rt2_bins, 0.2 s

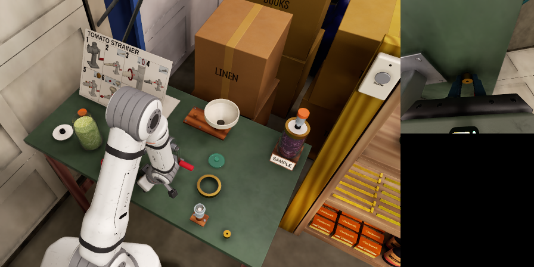R 426 -14 22, 27 46 -85, -86 51 1, 25. Camera -137 -260 1111, 59 4 -81, 9 -100 2

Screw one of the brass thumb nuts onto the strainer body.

0 125 126 133 127 128 128 211
